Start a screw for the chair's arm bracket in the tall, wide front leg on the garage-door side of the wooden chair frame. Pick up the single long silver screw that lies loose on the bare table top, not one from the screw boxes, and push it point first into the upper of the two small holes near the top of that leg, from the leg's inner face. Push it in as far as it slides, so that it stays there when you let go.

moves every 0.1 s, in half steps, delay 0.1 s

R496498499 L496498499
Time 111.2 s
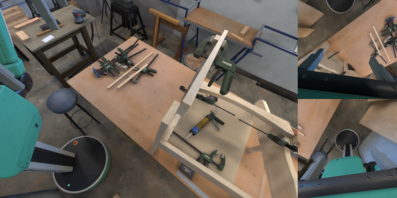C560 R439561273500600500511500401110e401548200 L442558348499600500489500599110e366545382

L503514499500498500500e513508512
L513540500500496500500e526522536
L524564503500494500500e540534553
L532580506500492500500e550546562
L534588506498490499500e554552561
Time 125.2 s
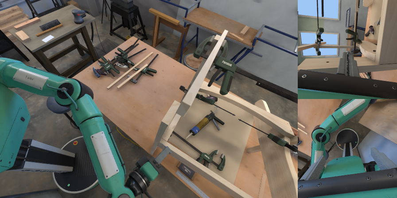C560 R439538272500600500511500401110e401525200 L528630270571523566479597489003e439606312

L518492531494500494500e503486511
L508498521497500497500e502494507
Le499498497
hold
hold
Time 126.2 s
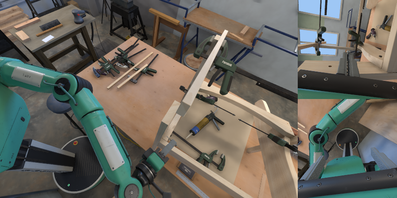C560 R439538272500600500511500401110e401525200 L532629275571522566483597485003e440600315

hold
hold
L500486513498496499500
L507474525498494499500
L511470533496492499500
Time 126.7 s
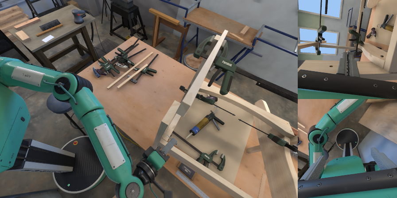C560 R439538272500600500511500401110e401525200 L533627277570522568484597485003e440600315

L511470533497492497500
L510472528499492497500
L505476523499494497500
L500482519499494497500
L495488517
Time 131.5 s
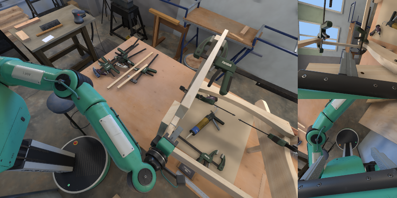C560 R439538272500600500511500401110e401525199 L538622286566523572487597482000e440598317

L490492512500494500500
L489492509500494500500
L489492509499494502500
L486494510499494502500
L486494510502494501500
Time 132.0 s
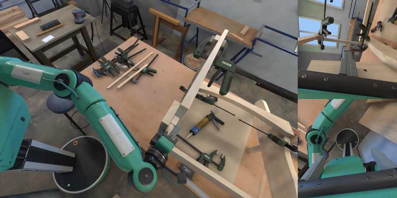C560 R439538272500600500511500401110e401525199 L536621288562523575487597481000e440598317

L486494510502492501500
L486496510500492500500
L487498508499494502500
L486498510501494503500
L486496510
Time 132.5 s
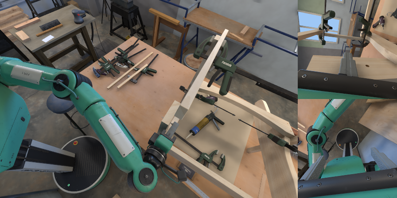C560 R439538272500600500511500401110e401525200 L534620290557523579487597481000e440598316

L489496509500498500500
L489498509
L489498507
L492498506
L495498503
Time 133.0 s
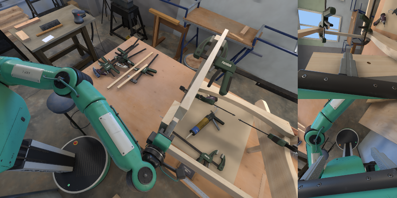C560 R440538272500600500511500401110e401525199 L532620291556523580487597481000e440597318

hold
hold
hold
hold
hold
L501498492500506500500
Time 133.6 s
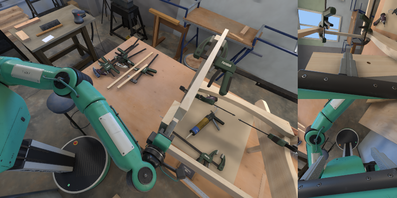C560 R439538272500600500511500401110e401525200 L532620291556523580487597481000e440597318

L505498478498514499540
L504496468498520499540
L501496463500524500540
L496498455500528500540
L493498449500530500540
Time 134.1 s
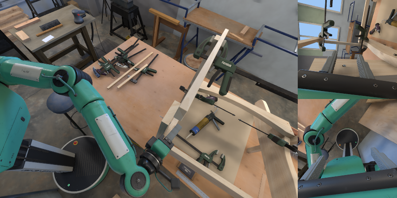C560 R439538272500600500511500401110e401525199 L533620283568523570483597484058e440595319

L490496451500530500540
L488496452501530498523
L487498454501524498500
L489498457500518500500
L486498458
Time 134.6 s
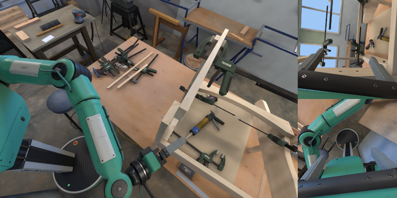C560 R439538272500600500511500401110e401525200 L531620270583523551481597488110e440591322

L487498462
L490498478
hold
L496498505
L496498505498502499500
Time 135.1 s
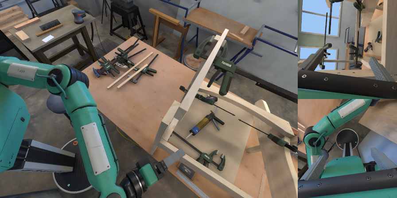C560 R439538272500600500511500401110e401525200 L530620261585523548480597489110e439592317

hold
hold
hold
hold
hold
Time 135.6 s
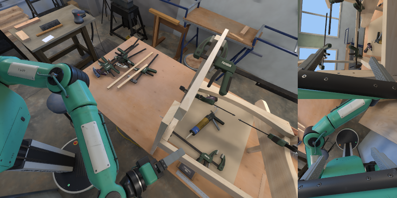C560 R439538272500600500511500401110e401525200 L530620261585523547480597489110e439592317

L497498501
hold
hold
hold
hold
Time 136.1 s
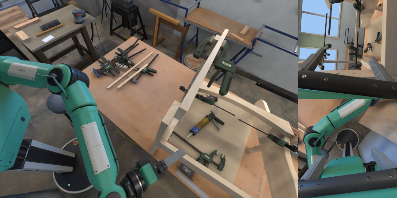C560 R439538272500600500511500401110e401525200 L530620261585523547480597489110e439592317

hold
hold
hold
hold
hold
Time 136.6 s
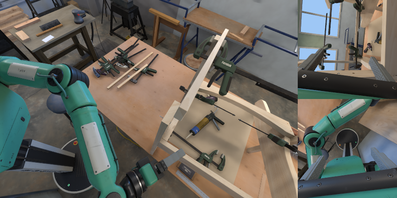C560 R439538272500600500511500401110e401525200 L530620261585523547480597489110e439592317

done
